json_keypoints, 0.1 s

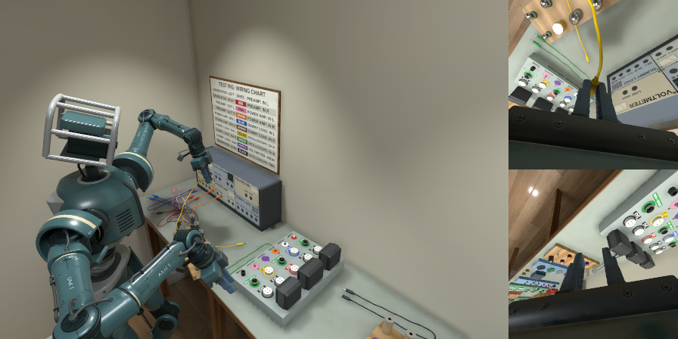R 483 -221 1065, 49 9 -87, -17 98 0, 29. L 347 314 1135, 26 -6 -96, 21 98 0, 10. Base. Camera 579 -894 1779, -2 90 -44, 100 1 -2
{"right": {"points": [424.3, -231.6, 1169.3, 487.0, -245.3, 1065.0, 478.6, -197.4, 1065.0]}, "left": {"points": [315.9, 320.4, 1250.4, 350.1, 328.5, 1134.6, 343.7, 299.0, 1134.6]}, "base": [0.0, 0.0, 0.000]}

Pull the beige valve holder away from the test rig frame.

{"right": {"points": [424.5, -231.5, 1169.2, 487.1, -245.2, 1064.9, 478.7, -197.3, 1064.9]}, "left": {"points": [321.2, 339.9, 1214.5, 353.4, 347.4, 1098.7, 351.5, 327.5, 1098.6]}, "base": [0.0, 0.0, 0.001]}
